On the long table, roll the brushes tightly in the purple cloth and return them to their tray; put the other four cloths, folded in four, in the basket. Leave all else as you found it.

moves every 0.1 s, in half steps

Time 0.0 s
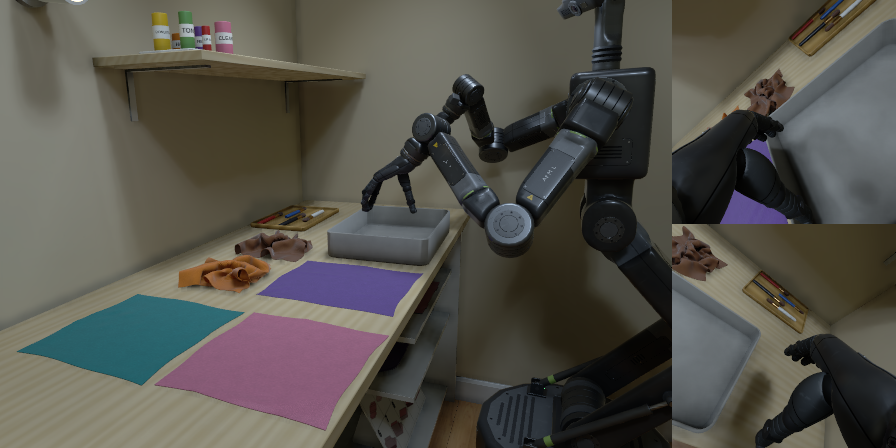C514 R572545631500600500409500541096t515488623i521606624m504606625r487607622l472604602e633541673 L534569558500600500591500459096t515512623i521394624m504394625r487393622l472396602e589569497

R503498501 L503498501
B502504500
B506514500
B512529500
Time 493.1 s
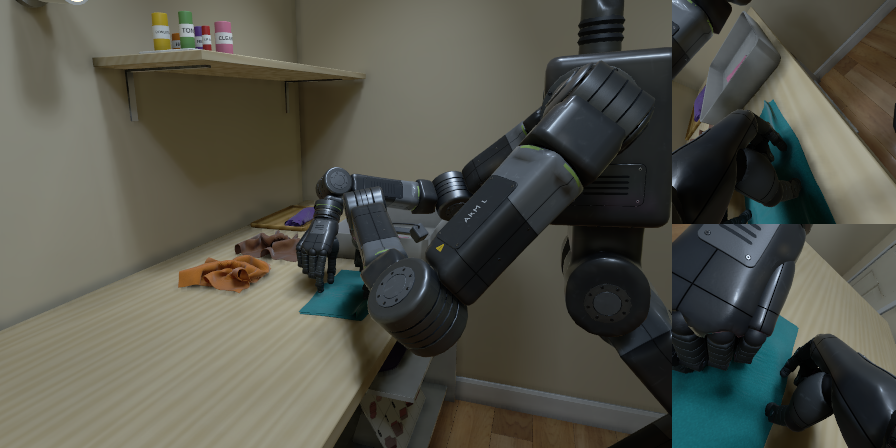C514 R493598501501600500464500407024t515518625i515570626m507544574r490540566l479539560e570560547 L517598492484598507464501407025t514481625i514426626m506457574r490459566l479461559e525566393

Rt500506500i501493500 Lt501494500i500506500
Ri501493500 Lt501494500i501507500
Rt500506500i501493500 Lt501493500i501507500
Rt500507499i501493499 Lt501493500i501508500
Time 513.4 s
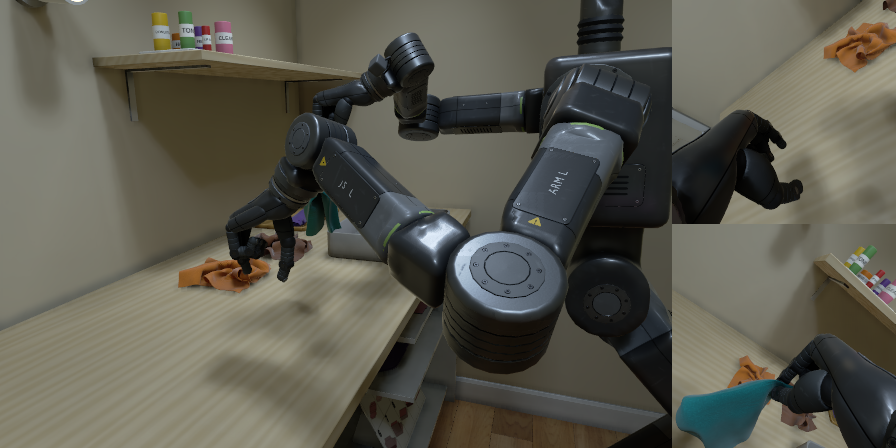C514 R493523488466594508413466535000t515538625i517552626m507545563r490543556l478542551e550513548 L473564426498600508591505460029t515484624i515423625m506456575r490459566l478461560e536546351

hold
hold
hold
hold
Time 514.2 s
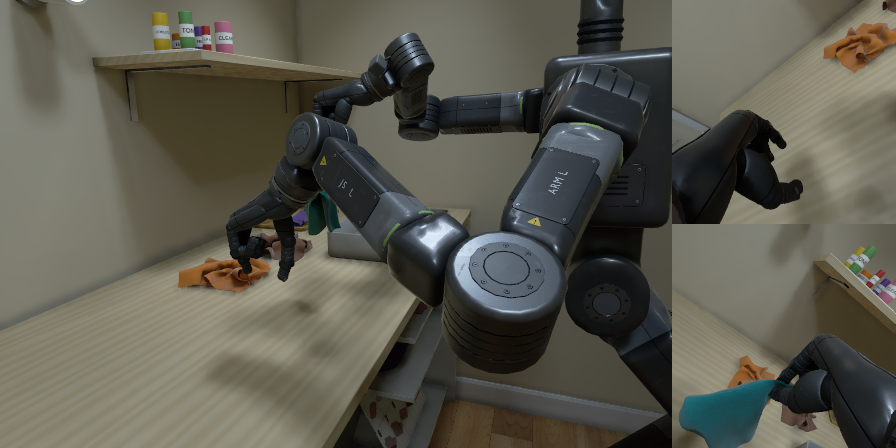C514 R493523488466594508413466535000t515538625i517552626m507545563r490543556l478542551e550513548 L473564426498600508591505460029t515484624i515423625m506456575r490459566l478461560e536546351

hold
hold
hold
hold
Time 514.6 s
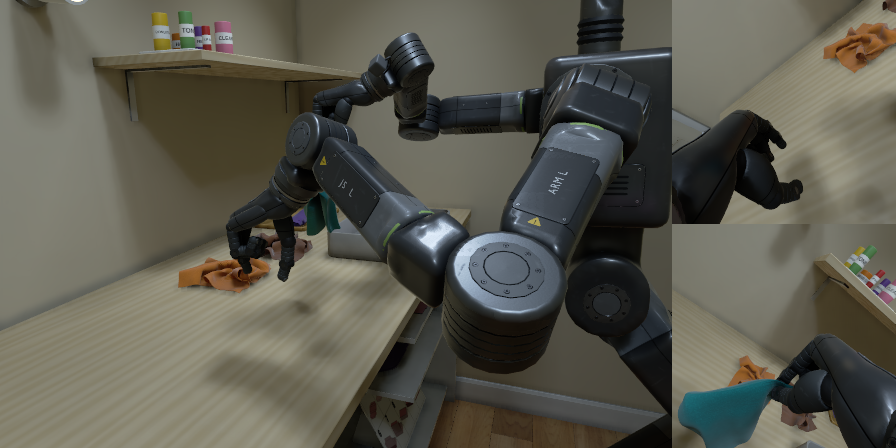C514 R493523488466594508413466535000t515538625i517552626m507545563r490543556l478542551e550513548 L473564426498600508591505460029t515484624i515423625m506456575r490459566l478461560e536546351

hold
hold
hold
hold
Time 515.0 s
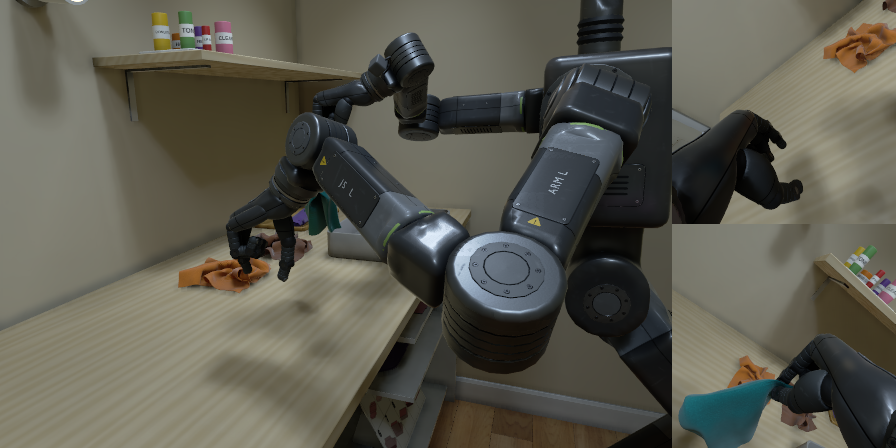C514 R493523488466594508413466535000t515538625i517552626m507545563r490543556l478542551e550513548 L473564426498600508591505460029t515484624i515423625m506456575r490459566l478461560e536546351

hold
hold
hold
hold
hold
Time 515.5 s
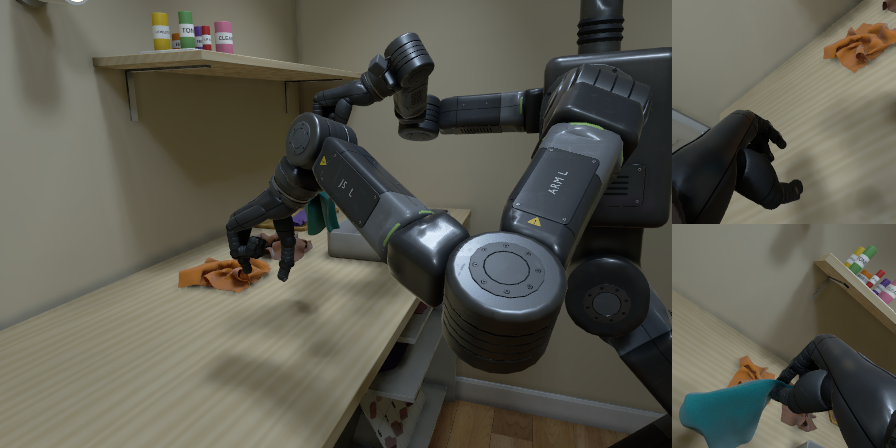C514 R493523488466594508413466535000t515538625i517552626m507545563r490543556l478542551e550513548 L473564426498600508591505460029t515484624i515423625m506456575r490459566l478461560e536546351

hold
hold
hold
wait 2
R500504500499492498500e505490511
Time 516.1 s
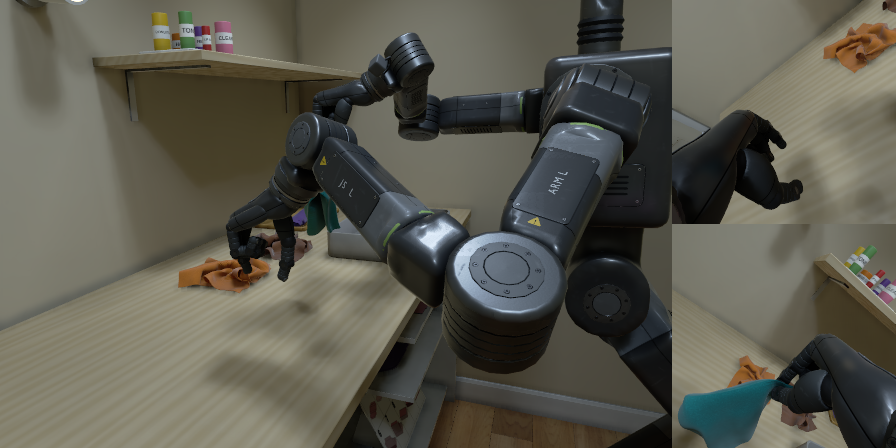C514 R493523488466594508413466535000t515538625i517552626m507545563r490543556l478542551e550513548 L473564426498600508591505460029t515484624i515423625m506456575r490459566l478461560e536546351

R498510496500482496500e511480526
R497512497499476494500e515478529
R498512494499476494500e514490527
R498514494499476494500
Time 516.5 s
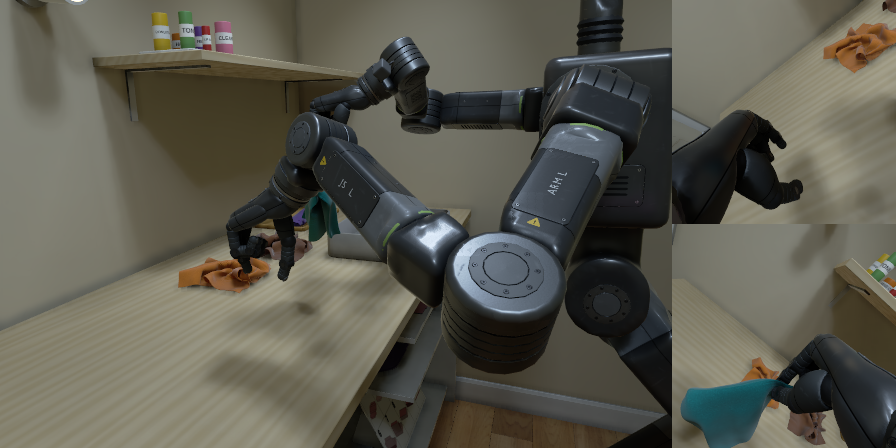C514 R492525487469595504408469523000t515538625i517552626m507545563r490543556l478542551e552510553 L473564426498600508591505459029t515484624i515423625m506456575r490459566l478461560e536547351

R498516494499476494500
R496514495499476494500
R496514495499476494500
R496514495499474494500
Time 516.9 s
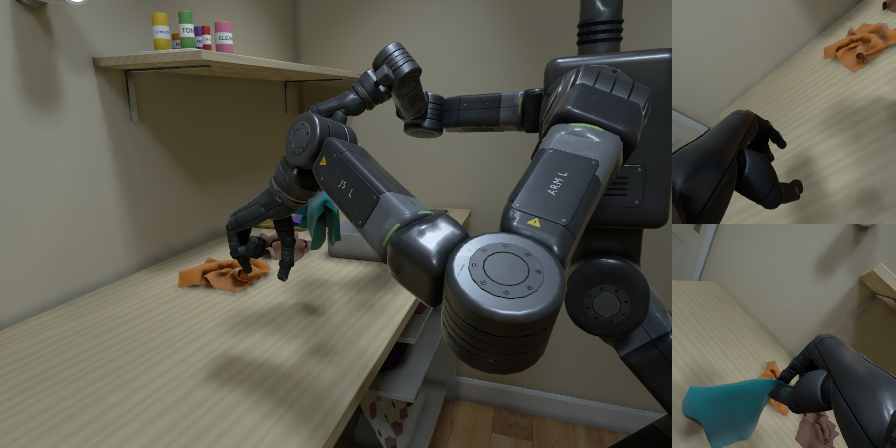C514 R491529485474597499403474505000t515538625i517552626m507545563r490543556l478542551e554512556 L473564426498600508591505460029t515484624i515423625m506456575r490459566l478461560e536547351

R498516494499472494500i506468483
R497516493499472494500
R495516493499472494500
R495518493499470494500
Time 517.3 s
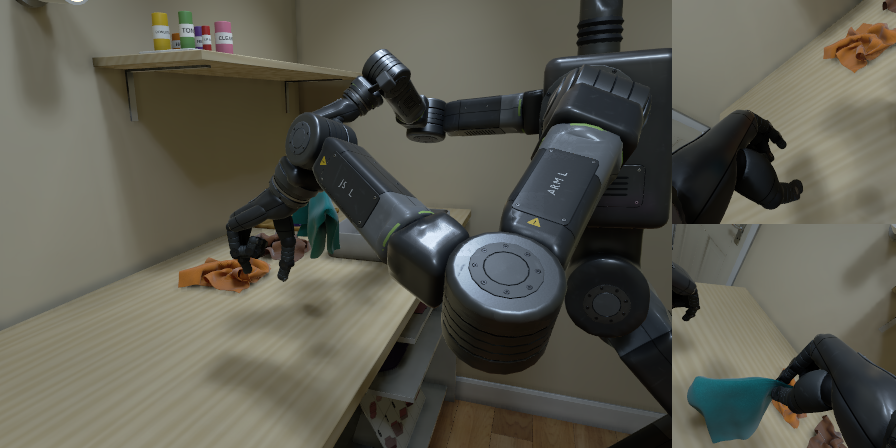C514 R490533483479598494403478488000t515538625i517552626m507545563r490543556l478542551e556515558 L473564426498600508591505460029t515484624i515423625m506456575r490459566l478461560e536547351

R495518493499470494500
R495518493499468494500
R495520493501468493500e503504503
R495524493501468493500
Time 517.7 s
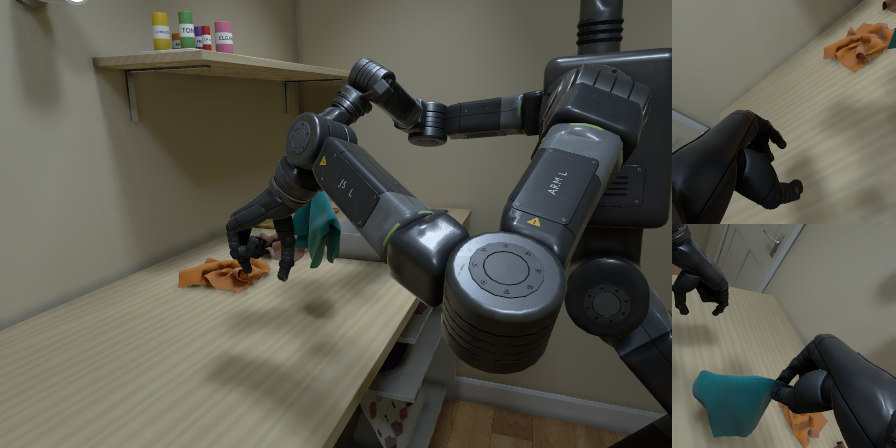C514 R488538481487599491408484464000t515538625i517552626m507545563r490543556l478542551e557518559 L473564426498600508591505460029t515484624i515423625m506456575r490459566l478461560e536547351

R494524492501466493500
R497530493503464492500
R497530493504464494500
R499534494505464496500
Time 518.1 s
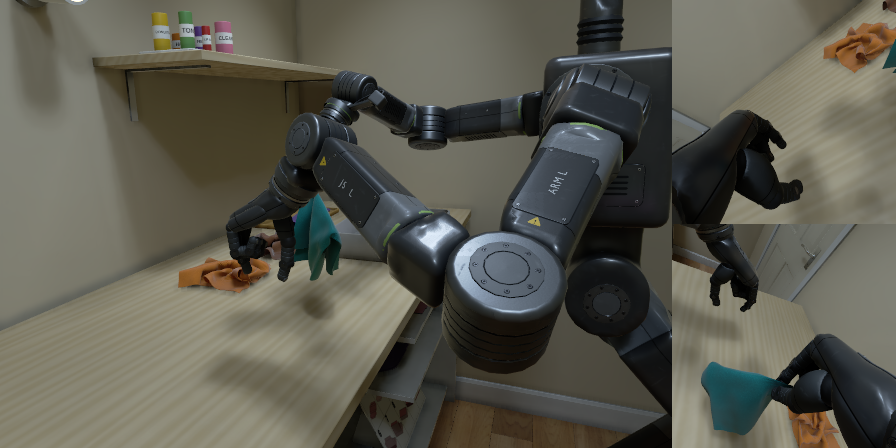C514 R487544480494599491419490442000t515538625i517552626m507545563r490543556l478542551e557520558 L473564426498600508591505460029t515484624i515423625m506456575r490459566l478461560e536546351

R500536496505462496500
R504540500505464496500
R509542507505468496500
R509528507504480498500
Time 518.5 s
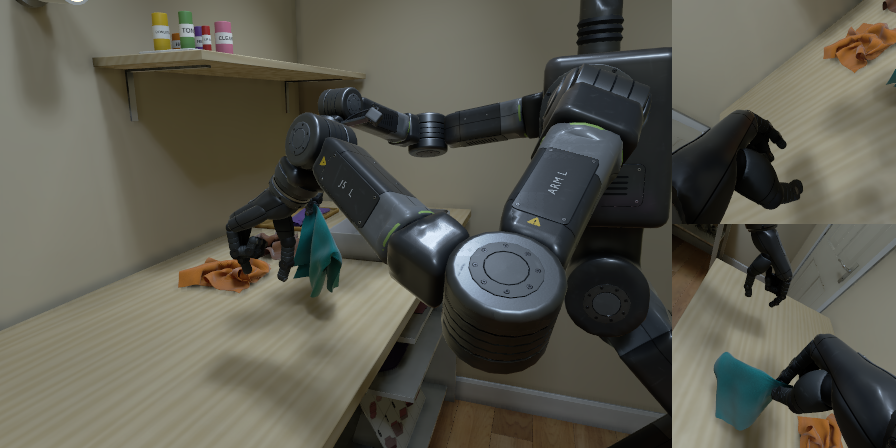C514 R488552480499600493434494425000t515538625i517552626m507545563r490543556l478542551e556524556 L473564426498600508591505460029t515484624i515423625m506456575r490459566l478461560e536546351

R506510504
hold
hold
hold
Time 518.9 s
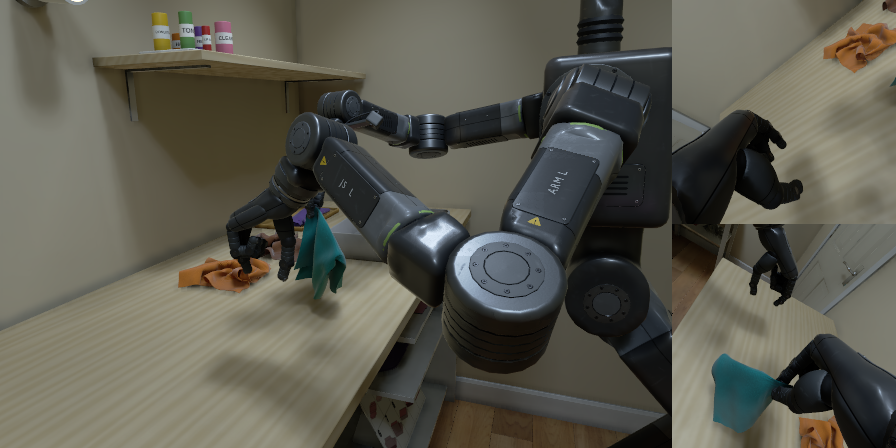C514 R488553480499600494436494423000t515538625i517552626m507545563r490543556l478542551e556525556 L473564426498600508591505459029t515484624i515423625m506456575r490459566l478461560e536546351

hold
R513514516
R526530530498498501500
R535540540
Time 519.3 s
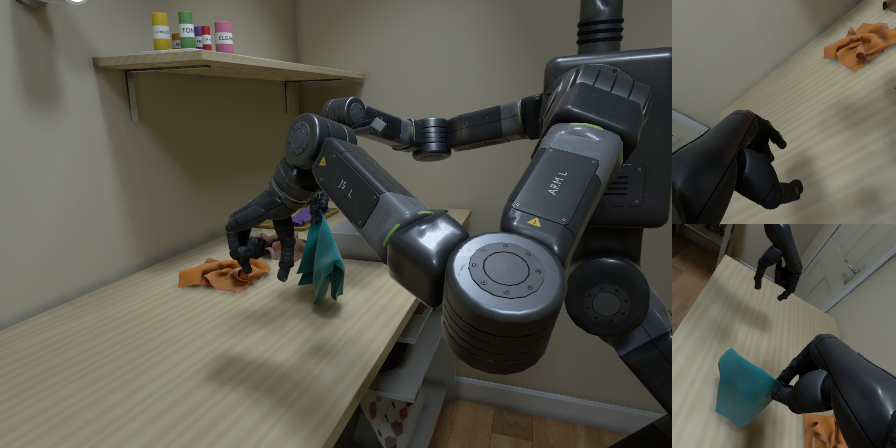C514 R491558484499600493437494423000t515538625i517552626m507545563r490543556l478542551e559527559 L473564426498600508591505460029t515484624i515423625m506456575r490459566l478461560e536546351

R536540539496500502500
R534538538497500503500e540520537
R533538536497500503500
R531536537
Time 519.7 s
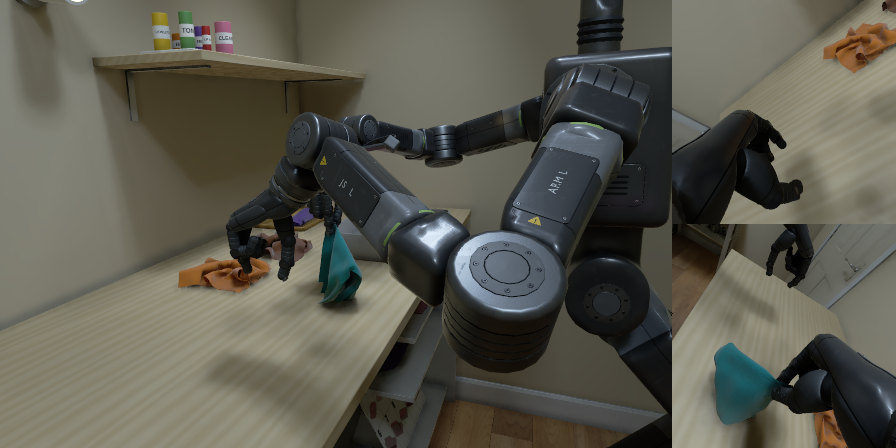C514 R497566491497600491437491423000t515538625i517552626m507545563r490543556l478542551e568532567 L473564426498600508591505459029t515484624i515423625m506456575r490459566l478461560e536546351

R532538538496500502500
R532536538496500502500
R531534537496500502500
R530532535497500503500
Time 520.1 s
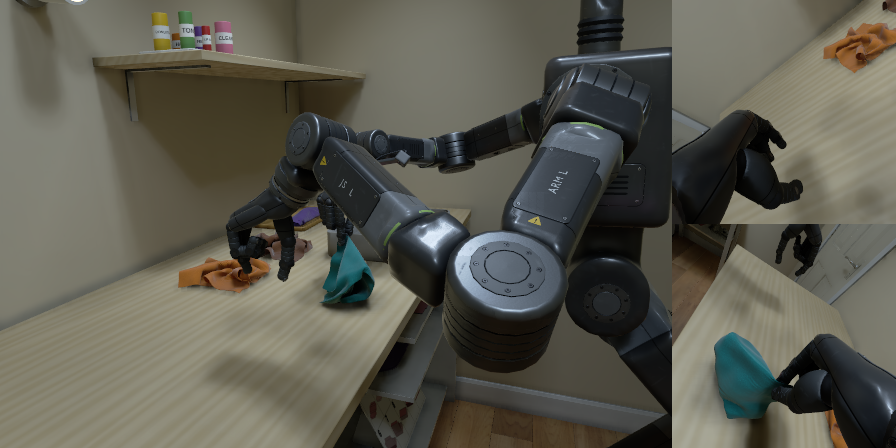C514 R503573498496599489437489423000t515538625i517552626m507545563r490543556l478542551e577537573 L473564426498600508591505459029t515484624i515423625m506456575r490459566l478461560e536546351

R530532533497500503500
R530532533
R528532534496500502500
R527530532
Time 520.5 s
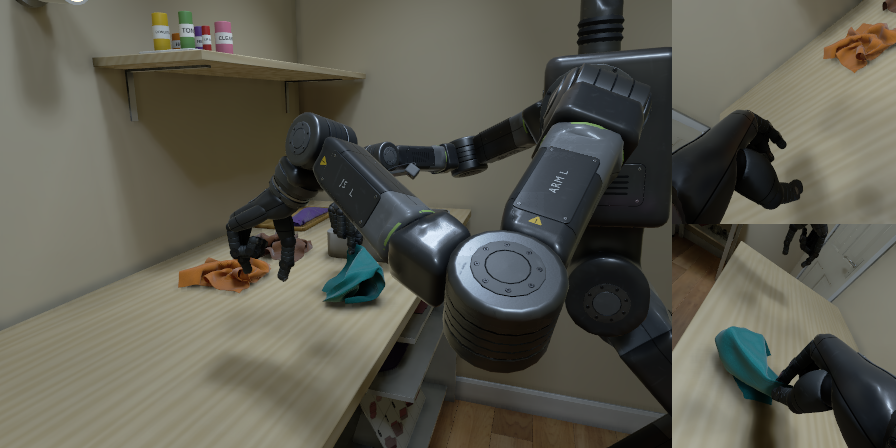C514 R509580505494599487437486423000t515538625i517552626m507545563r490543556l478542551e586540577 L473564426498600508591505460029t515484624i515423625m506456575r490459566l478461560e536546351

R526530530
R525526528499500503500
R526526530
R525526528498500501500
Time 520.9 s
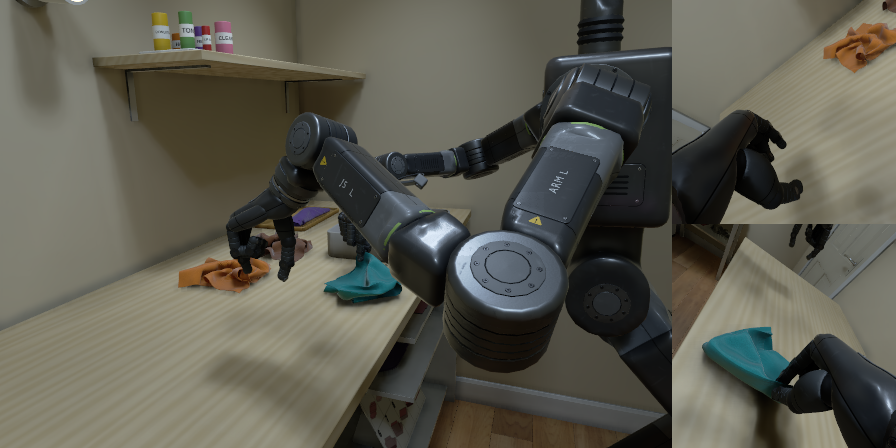C514 R513585510493599486437485424000t515538625i517552626m507545563r490543556l478542551e594542580 L473564426498600508591505460029t515484624i515423625m506456575r490459566l478461560e536546351

R523524527498500501500
R523524527498500501500
R522522525
R522522525498500501500
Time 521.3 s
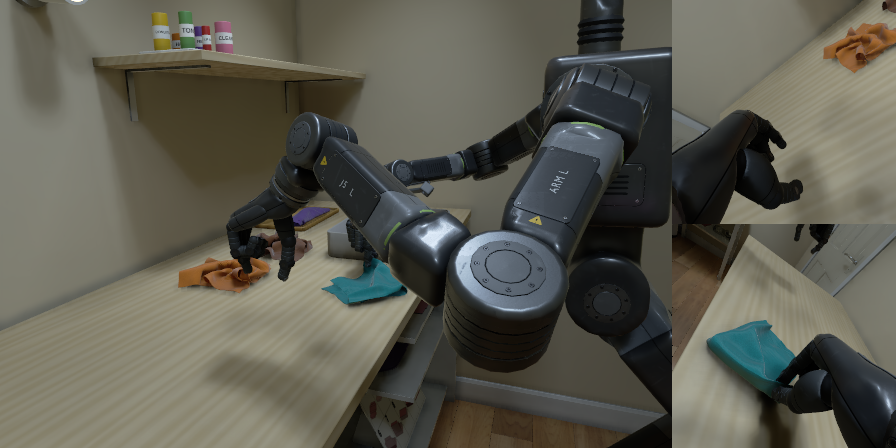C514 R518591516492599485437483424000t515538625i517552626m507545563r490543556l478542551e600543582 L473564426498600508591505460029t515484624i515423625m506456575r490459566l478461560e536546351

R522520525
R522520525
R519518524
R513512516
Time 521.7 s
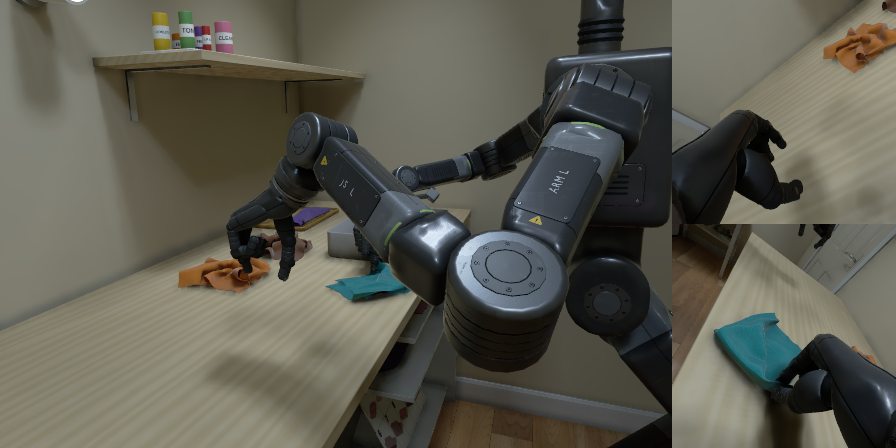C514 R522595521492598484437483424000t515538625i517552626m507545563r490543556l478542551e606543584 L473564426498600508591505460029t515484624i515423625m506456575r490459566l478461560e536546351

hold
hold
hold
L509504526502506499500t500495500i500505500
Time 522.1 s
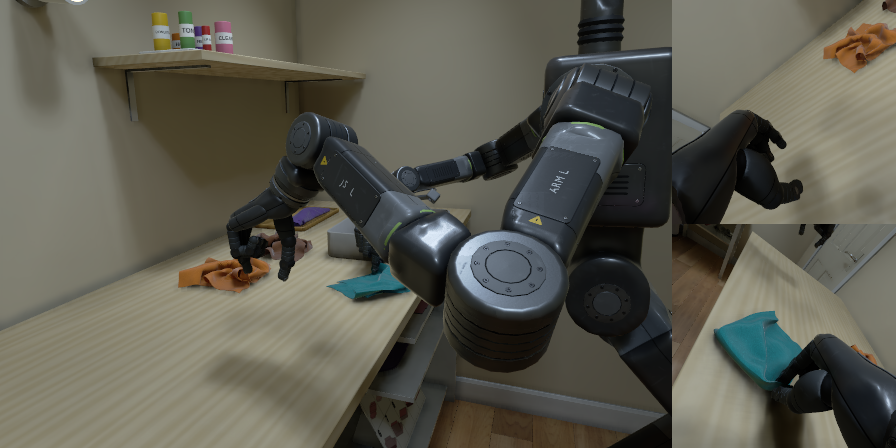C514 R522596521492598484437483424000t515538625i517552626m507545563r490543556l478542551e607543584 L473564426498600508591505459029t515484624i515423625m506456575r490459566l478461560e536546351

L520510550501514497500
L526516569501518497500t500498500i500502500
L527516573499518498500t500490498i501510498m500500498r500500499l501500498
L530518579500520496500t500499500i500502500m499500500r500501500l501500500
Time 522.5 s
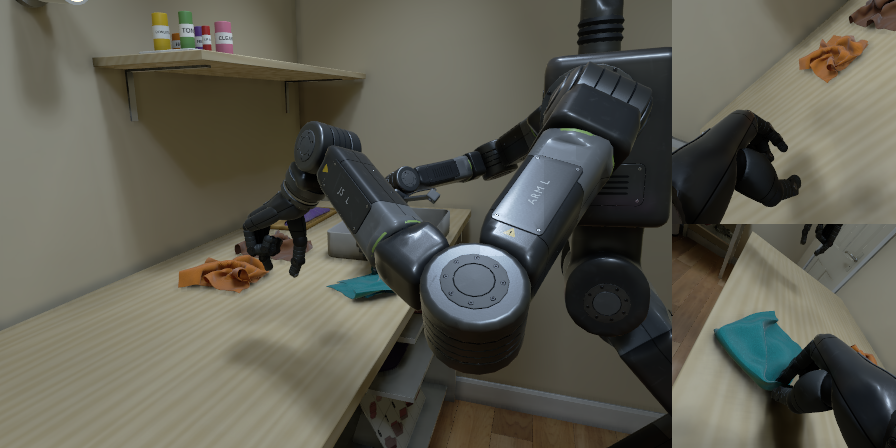C514 R522596521492598484437483424000t515538625i517552626m507545563r490543556l478542551e607543584 L478567440501600509586504449017t515476623i516431624m506456573r490459565l479461559e533551358

L530518585500522496500t501492499i501508499m500500498r500500499l500500499
L533522590500524496500t500504501i500496501m500500501r500500501l500500501
L535522596501524497500
L537524600503524497500i499495501
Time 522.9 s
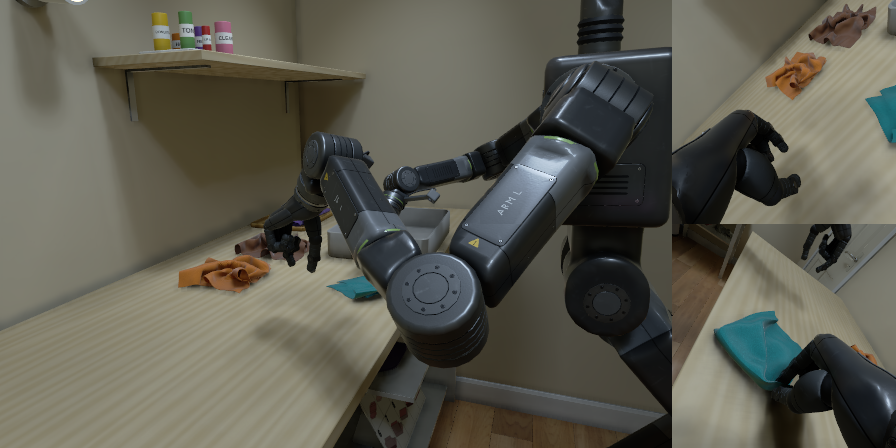C514 R522596521492598485437483424000t515538625i517552626m507545563r490543556l478542551e607543584 L484571456505600508577501437019t515477624i516429625m506456574r490460566l479461559e527557371

L537526601503526497500
L538530599501526497500
L538532593501524497500
L537536586501520497500
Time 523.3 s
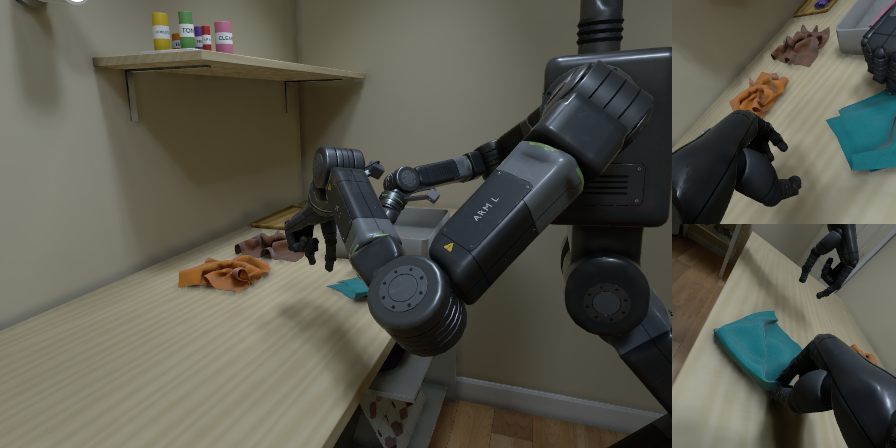C514 R522596521492598484437483424000t515538625i517552626m507545563r490543556l478542551e607543584 L492579479509599508563500423022t515479624i515427626m506456574r490460566l479461560e524562386

L535538581501518497500
L532538573501518497500
L528536564502516499500
L528534560502514499500
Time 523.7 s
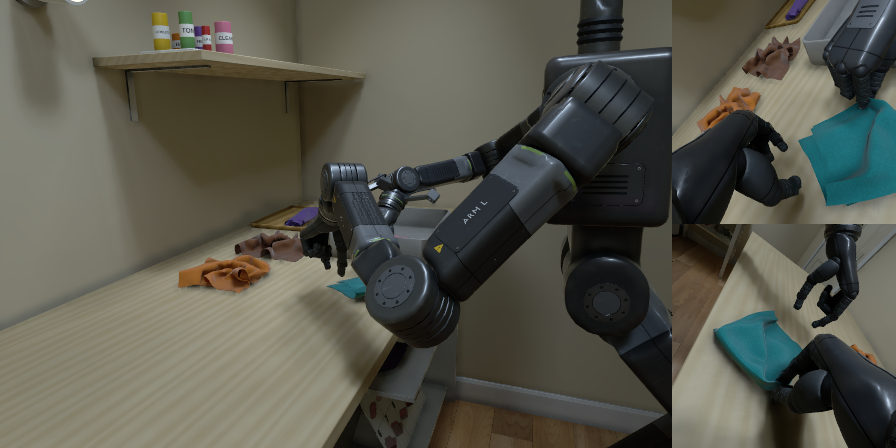C514 R522596521492598484437483424000t515538625i517552626m507545563r490543556l478542551e607543584 L498587493512599506554499416022t515479624i515427626m506456574r490460566l479461560e524566398

L527530552502512499500
L516516532500508500500
L507504510
hold
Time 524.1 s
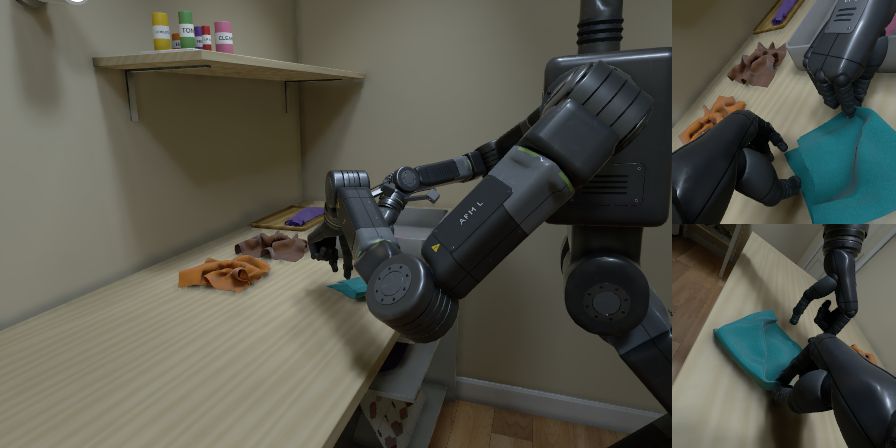C514 R522596521492598484437483424000t515538625i517552626m507545563r490543556l478542551e607543584 L501590499512599506550499413022t515479624i515427626m506456574r490460566l479461560e525568403

hold
hold
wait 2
L498498496
hold
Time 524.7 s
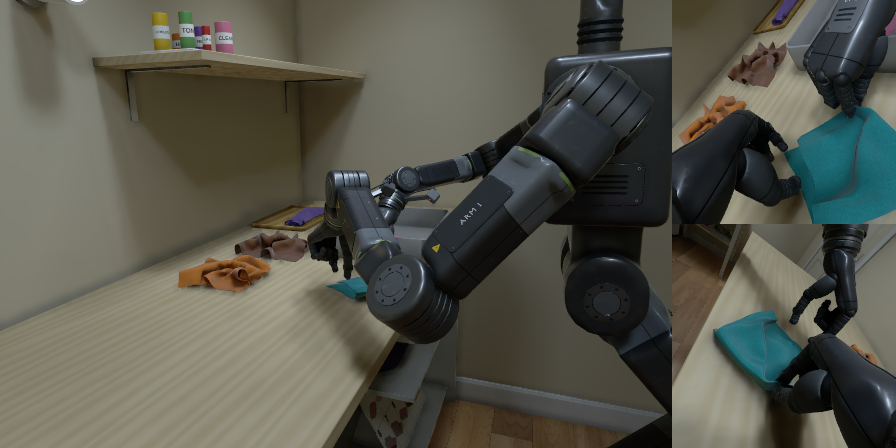C514 R522596521492598484437483424000t515538625i517552626m507545563r490543556l478542551e607543584 L501590499512599506550499413022t515479624i515427626m506456574r490460566l479461560e525568403

hold
L501498497
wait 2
L505518496500494500500
L507534495500490500500
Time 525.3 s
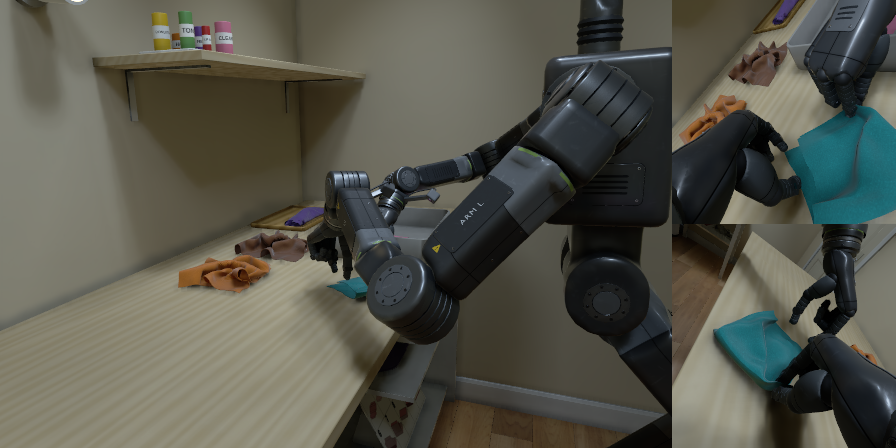C514 R522596521492598484437483424000t515538625i517552626m507545563r490543556l478542551e607543584 L501591499512599506551499414022t515479624i515427626m506456574r490460566l479461560e526568403

L507540495500492500500
L501530497
L499522498
L501516497
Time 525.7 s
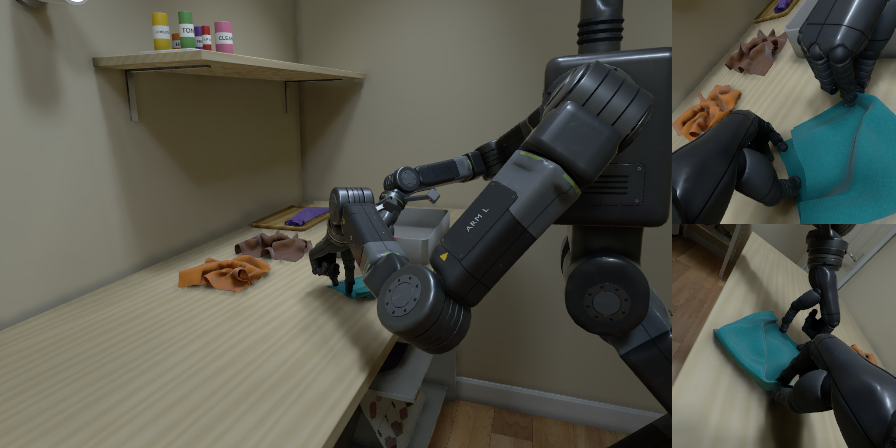C514 R522596521492598484437483424000t515538625i517552626m507545563r490543556l478542551e607543584 L501598498512599506554499416022t515479624i515427626m506456574r490460566l479461560e529571402

L502508499
Li500499500
L501508497499500498500
hold
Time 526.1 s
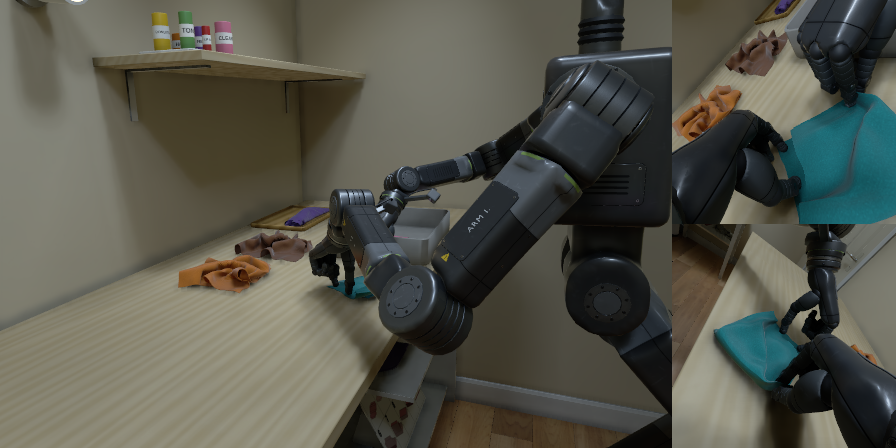C514 R522596521492598484437483424000t515538625i517552626m507545563r490543556l478542551e607543584 L501598499511599507554500416022t515479624i515429625m506456574r490460566l479461560e529571402

Lt500499500
Lt500495500i500504500
hold
Lt500495500i500505500
L503508497t500495500i500505500
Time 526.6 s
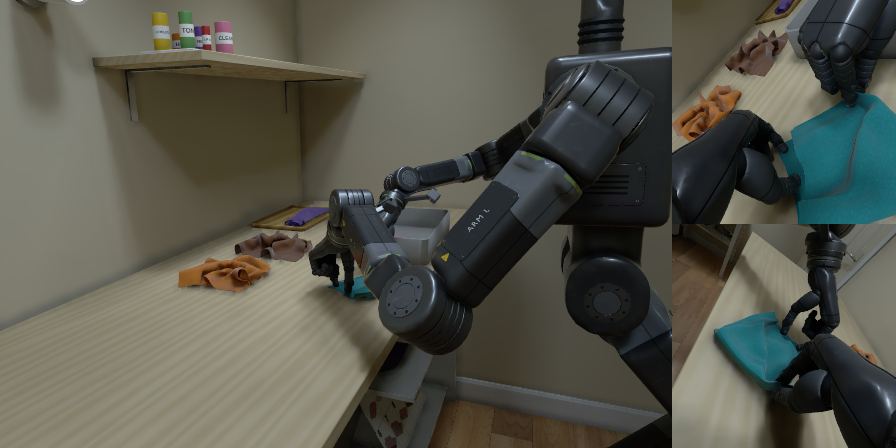C514 R522596521492598484437483424000t515538625i517552626m507545563r490543556l478542551e607543584 L501598499512599507554500416018t515476624i515431625m506456574r490460566l479461560e529571401

Li500505500
Lt500495500i500505500
Lt499495500i500506500
Lt499495500i500506500
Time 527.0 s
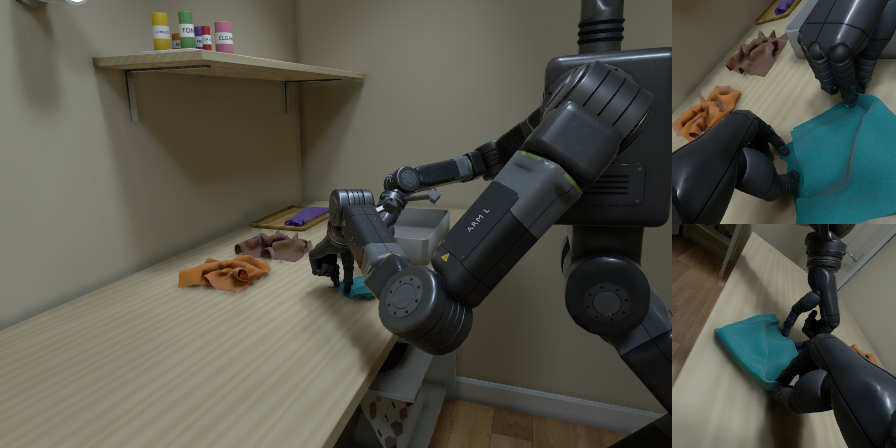C514 R522596521492598484437483424000t515538625i517552626m507545563r490543556l478542551e607543584 L501598499512599507554500416012t515472625i515434626m506456574r490460566l479461560e529571402

Lt500495500i501506500
Lt500495500i501507500
Lt500494500i501507500
Lt500494499i501507499
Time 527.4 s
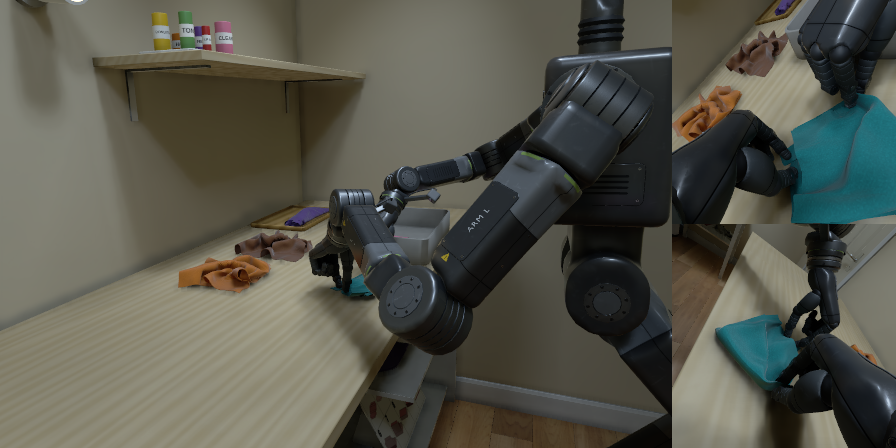C514 R522596521492598484437483424000t515538625i517552626m507545563r490543556l478542551e607543584 L501598499512599508554500416004t515467625i516441626m506456574r490460566l479461560e529571402

Lt500494499i501508499
Lt500494500
Li501506499
Lt500497500
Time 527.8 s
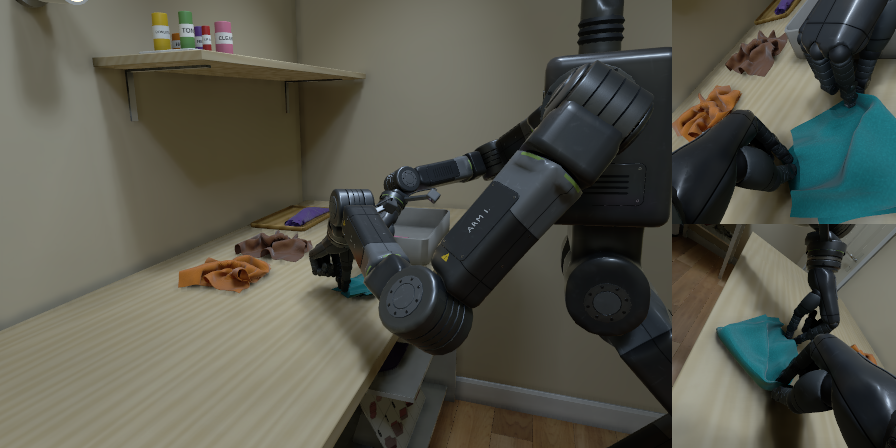C514 R522596521492598484437483424000t515538625i517552626m507545563r490543556l478542551e607543584 L502598499512599507554500416000t515462625i517448626m506456574r490460566l479461560e529571402

Lt501487495i502513495m500500499r500500499l500500499
Lt502478491i504522490m500500497r500500497l500500497
Lt503471486i505527485
Lm500500497r500500497l501500497
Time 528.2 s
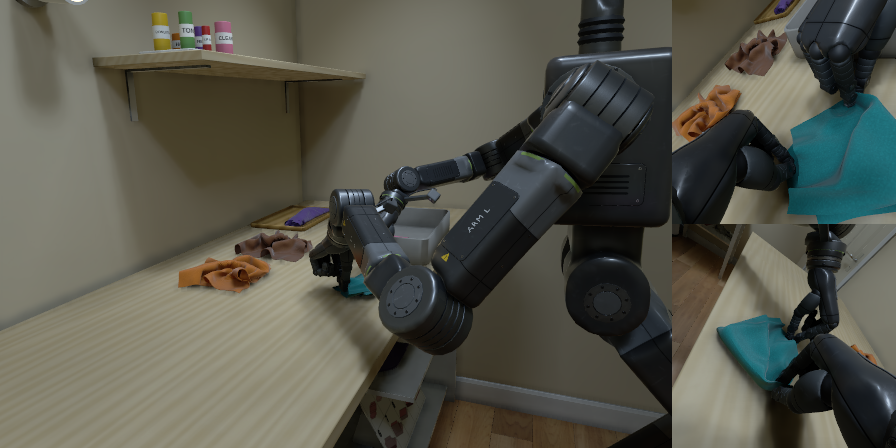C514 R522596521492598484437483424000t515538625i517552626m507545563r490543556l478542551e607543584 L502598499512599507554499416000t515460625i517452625m506456572r490460564l479460558e529571402

Lt504471486i506527484m500500497r500500497l501499498
Li505527485m500500497r500500497l501499498
Lm500500497r500500497l500500498
Lm500500497r500500497l500500498
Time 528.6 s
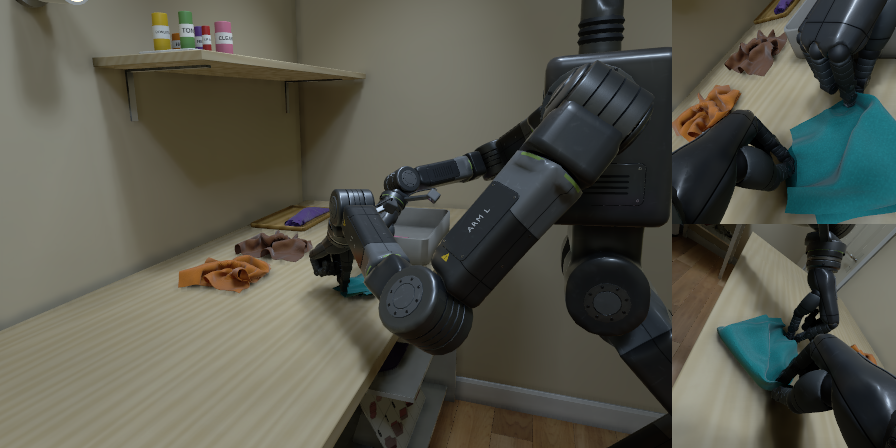C514 R522596521492598484437483424000t515538625i517552626m507545563r490543556l478542551e607543584 L502598499512599507554499416000t514460624i517452625m506456568r490460560l479460554e529571402

Lm500500497l500500498
Lm500500497r500499498l500499498
Lm500500497l500499498
R499498498 L500506496m500499498r499499498
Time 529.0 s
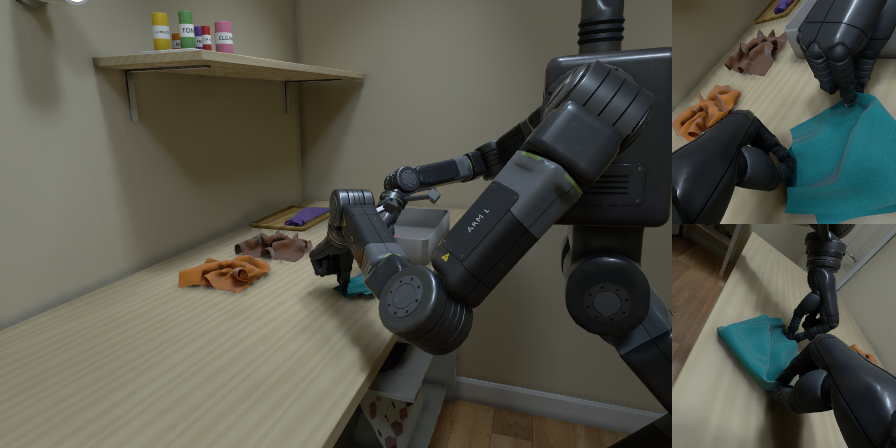C514 R522596521492598484437483424000t515538625i517552626m507545563r490543556l478542551e607543584 L502598499512599507554499416000t514460624i517452625m506456564r491459557l478459552e529571402

R499494498502502499500 L498496496r499499499l500499499
R497486497502504499500 L498484496m500499499
R497480497504508498500e493484505 L498470494r500498499
R496478495503508497500 L497462493
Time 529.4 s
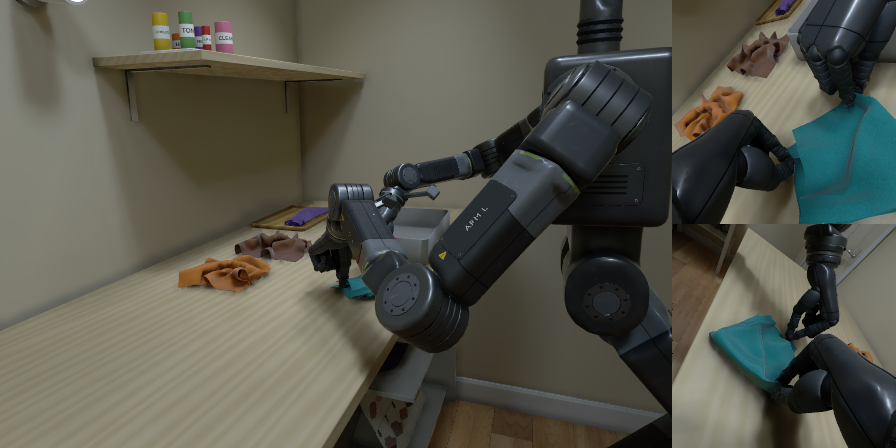C514 R521593521492599486434485426000t515538625i517552626m507545563r490543556l478542551e606542585 L501595498512599507554499416000t512459624i518452625m506455563r490457556l478458551e528570402

R496476495503510497500 L495460489500498500500t506472487
R495476493503512497500 L491462484500496500500
R492474492503514497500 L489464479
R494476492505514496500 L484466474501496502500t504485495i502512495m500500501r500501501l500501501
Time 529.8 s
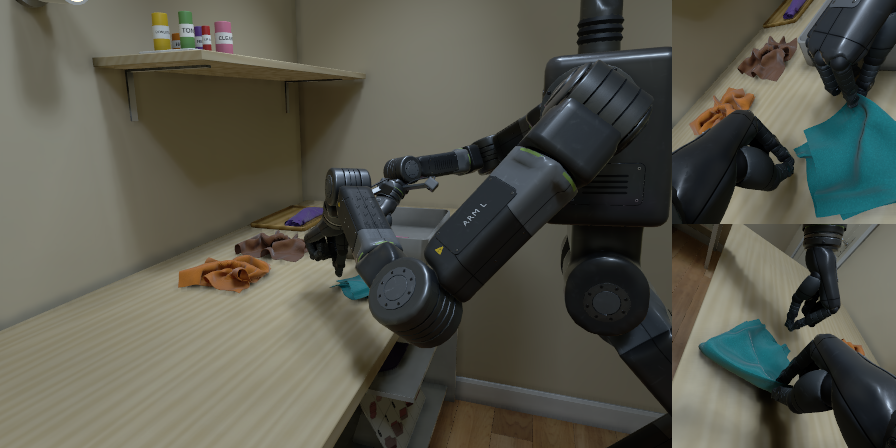C514 R520589520494599489428488432000t515538625i517552626m507545563r490543556l478542551e605540585 L499588495512599507556499417000t512459624i518452625m506455563r490457556l478458551e526568400

R492476492504514498500 L484468474501496502500m500501502r500501502l501501502
R493478494504512498500 L487472475500496500500t503489497i500508497m500500499r500499499l500500499
R496480495504510498500 L489474479502496499500t502496498i499502499r500499498
R496482495501510497500 L490478482t501499499i499498500m500500502r500501501l500500501
